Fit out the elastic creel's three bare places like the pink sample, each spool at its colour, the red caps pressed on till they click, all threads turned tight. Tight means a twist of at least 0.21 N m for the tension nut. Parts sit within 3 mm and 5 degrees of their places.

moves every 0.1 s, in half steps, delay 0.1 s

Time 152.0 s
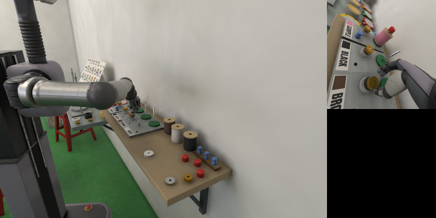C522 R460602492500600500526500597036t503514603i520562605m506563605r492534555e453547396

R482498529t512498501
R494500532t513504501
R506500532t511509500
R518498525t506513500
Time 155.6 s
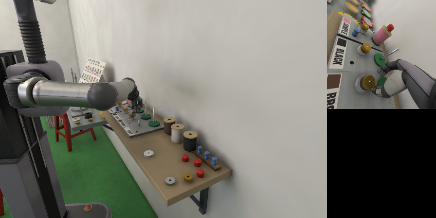C522 R463602493500600500526500596034t509516604i520562605m506563605r492534555e453547397

R464498508t507500501
R469498520t509502501
R478500529t510505501
R490500533t508508500e506506528
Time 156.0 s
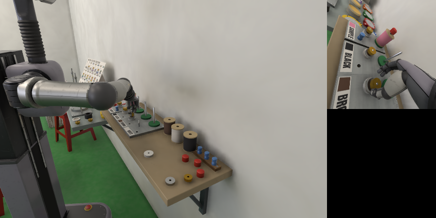C522 R458602493500600500526500597041t511509605i520562605m506563605r492534555e453547398

R504500532t505510499e506506526
R516500527t502509499e503506522
R523500517t499506499e503504514
R526500506t497504500
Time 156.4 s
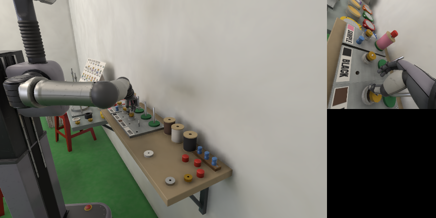C522 R458603498500600499526500597033t518517604i520562605m506563605r492534555e454547401

R528500494t495501500
R523500485t494498500
R518500475t492496500
R508500469t491493501
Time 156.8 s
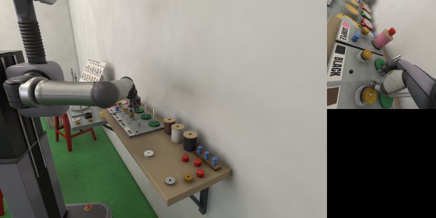C522 R461602498500600500526500597026t519524603i520562605m506563605r492534555e454547402

R496502468t491489502
R484502471t494485502
R473504478t497481502
R465502490t502481502
